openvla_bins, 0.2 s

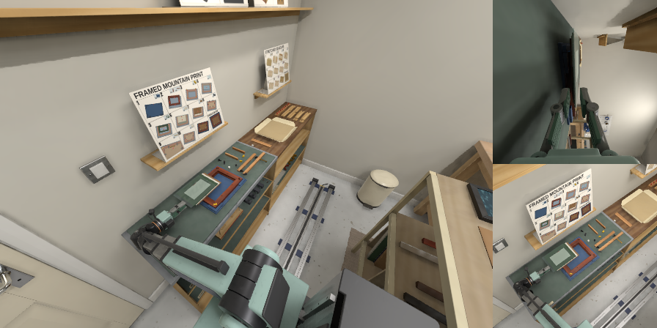R -342 224 931, 55 -48 69, 6 -79 -60, 18. Base. Head -56 42. Camera 841, 0 -74 -67

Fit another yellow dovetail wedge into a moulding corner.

126 124 120 128 128 128 47 128 128 128 128 128
